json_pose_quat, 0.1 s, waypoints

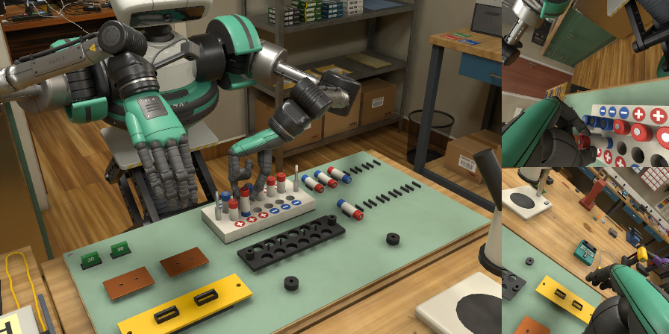R 573 -177 1091, 0 0 -100, 100 2 0, 96, tips 15 -12 123, 21 106 124, 4 106 125, -13 107 122, -28 104 102. L 492 -7 965, 26 -31 -92, 69 72 -5, 6, tips 15 -32 124, 15 -61 125, 6 -44 65, -10 -42 59, -21 -41 53. Base. Camera 1207 -392 1475, -76 43 -49, 50 87 -3
{"right": {"position": [0.573, -0.177, 1.091], "rotation": [0.000, 0.700, 0.714, 0.000], "gripper": 0.096, "thumb": [0.015, -0.012, 0.123], "index": [0.021, 0.106, 0.124], "middle": [0.004, 0.106, 0.125], "ring": [-0.013, 0.107, 0.122], "little": [-0.028, 0.104, 0.102]}, "left": {"position": [0.492, -0.007, 0.965], "rotation": [0.181, 0.358, 0.911, -0.098], "gripper": 0.006, "thumb": [0.015, -0.032, 0.124], "index": [0.015, -0.061, 0.125], "middle": [0.006, -0.044, 0.065], "ring": [-0.010, -0.042, 0.059], "little": [-0.021, -0.041, 0.053]}, "base": [0.000, 0.000, 0.000]}

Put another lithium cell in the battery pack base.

{"right": {"position": [0.572, -0.177, 1.091]}, "left": {"position": [0.491, -0.007, 0.953], "gripper": 0.000, "thumb": [0.015, -0.036, 0.123], "index": [0.016, -0.056, 0.124], "middle": [0.006, -0.044, 0.066]}, "base": [0.000, 0.001, 0.000]}
